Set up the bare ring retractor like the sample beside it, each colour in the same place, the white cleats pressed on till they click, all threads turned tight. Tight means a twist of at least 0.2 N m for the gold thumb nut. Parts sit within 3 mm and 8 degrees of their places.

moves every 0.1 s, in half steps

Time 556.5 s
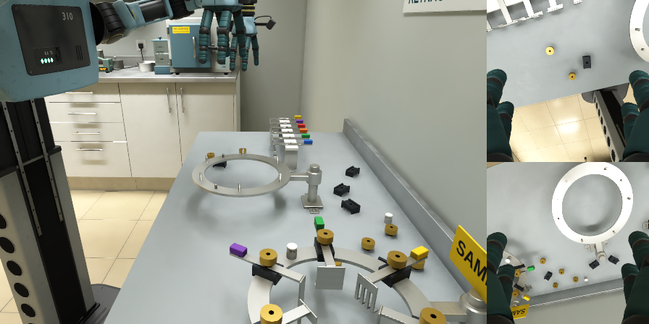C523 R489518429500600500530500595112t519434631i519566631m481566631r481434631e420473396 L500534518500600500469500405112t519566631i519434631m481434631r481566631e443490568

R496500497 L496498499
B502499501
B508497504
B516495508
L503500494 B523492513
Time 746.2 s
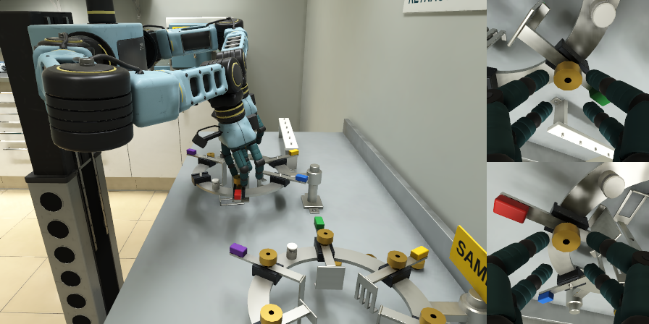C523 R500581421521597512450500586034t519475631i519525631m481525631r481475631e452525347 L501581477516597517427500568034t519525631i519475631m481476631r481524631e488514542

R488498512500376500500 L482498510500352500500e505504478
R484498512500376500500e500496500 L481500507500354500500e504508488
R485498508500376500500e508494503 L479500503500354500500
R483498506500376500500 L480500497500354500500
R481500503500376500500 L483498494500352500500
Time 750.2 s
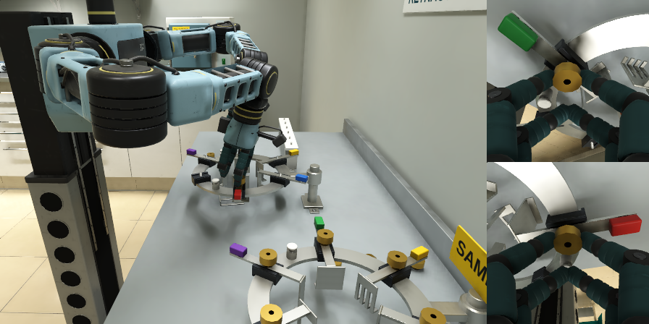C523 R492582420477597508466500406017t519483630i519517631m481505626r481495626e461526353 L495582471481597486559500419018t519516630i519482631m481496626r481505626e485517552

R508498517500634500500 L493498521500642500500e516502460
R510498514500634498500 L497498522500642500500
R512498512500634498500 L501498520500642500500
R513498508500634498500 L505498519500642500500
R513498506502634500500 L510498518498642500500
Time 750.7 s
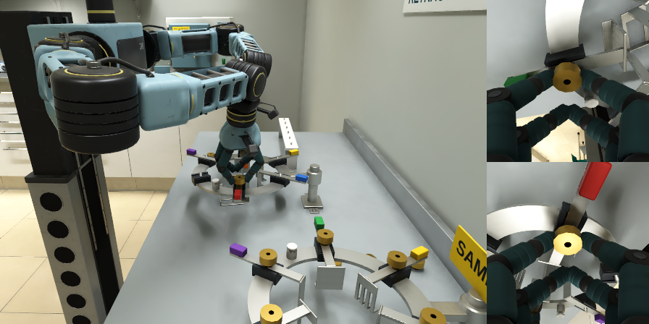C523 R495582423495597523402500480017t519483630i519517631m481505626r481495626e454526348 L494582476478597511457500410018t519516630i519482631m481496626r481505626e488518543

R514498502502634500500e481494489 L512498516498642500500
R514498498500634498500e489492494 L514498512498642498500e503486480
R513498496500634498500 L517498508500642498500
R511498493500636498500 L518498504500644498500
R509498491500636500500t499526487i500460474m500474481r500526481 L518498499500644500500
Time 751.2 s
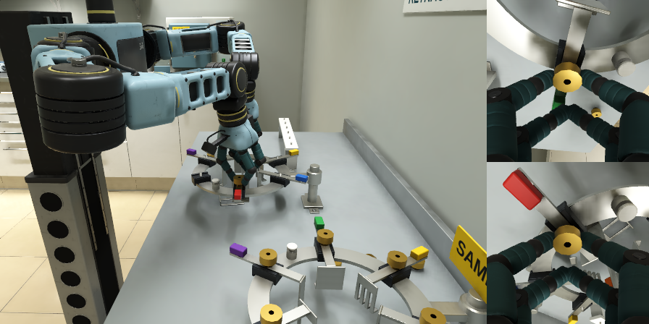C523 R499582422518597516431500572017t519483630i519517631m481505626r481495626e451525347 L498582478499597524400500495017t520516630i519482631m481496626r481505626e489516540

R506498489500636500500t500510497i500485494m500490495r500510495 L517498494500642500500
R504498488500628498500t500499500i500501500m500501500r500499500e530500516 L515498492498634500500
R501498492498590498500t500497500i500504500m500503500r500497500 L509498493498596500500
R501498496t500496499i500505500m500504500r500496500 Lt498467480i501548461
Rt500494500i500507500m500512503r500488503
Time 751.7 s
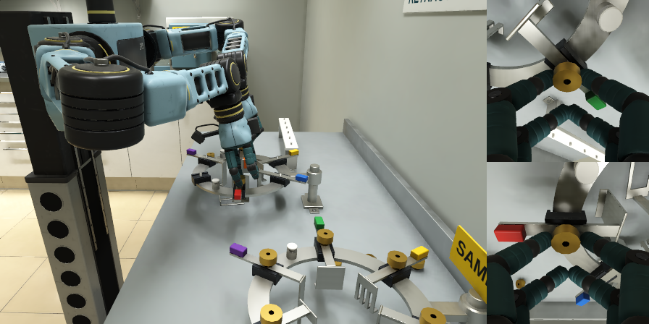C523 R500582419525597499503500600025t519478630i519520631m481508626r481492626e456526350 L501582477517597517429500570017t520516630i519482631m481496626r481505626e488514543

Rt500494500i500505500m500514503r500486503
R498498500500500500500t500497501m500513504r500487504
R498498502500492500500t500500501m500509502r500491502
R497496508500452500500
R496494512500404500500m500503501r500497501
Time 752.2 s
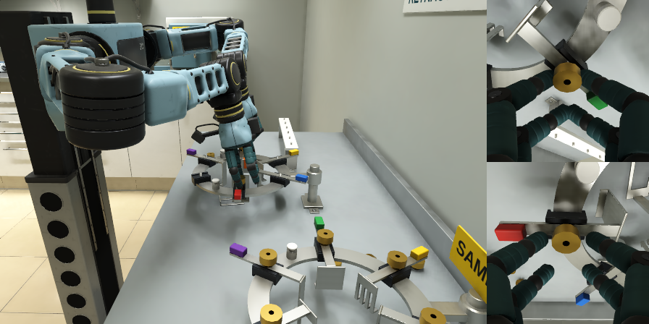C523 R500582419524597501496500600034t519474631i519525631m481523630r481477630e456526349 L501582477517597517430500571017t520516630i519482631m481496626r481505626e488514543

R492494515500370500500
R490496515500358500500
R486498514500354500500r500499500e485498492
R484500512500354500500e496496497 Lt498467481i501548460
R483500508500352500500e508496503
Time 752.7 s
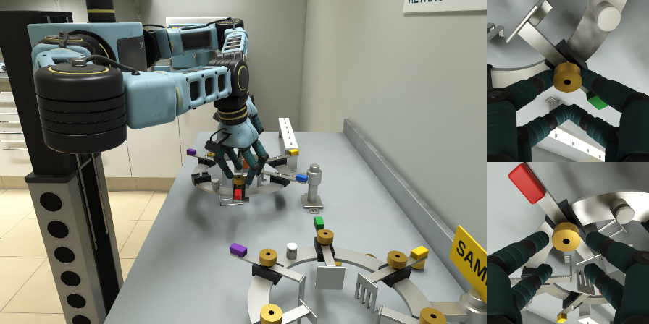C523 R498581423511597521412500548034t519475631i519525631m481525631r481475631e451525347 L501582477517597517430500571017t520516630i519482631m481496626r481505626e488514543

R481500505500352500500e521498511
R482498501500352500500 Le500498502
R482496498500354500500
R483498494500354500500
R483500490500354500500
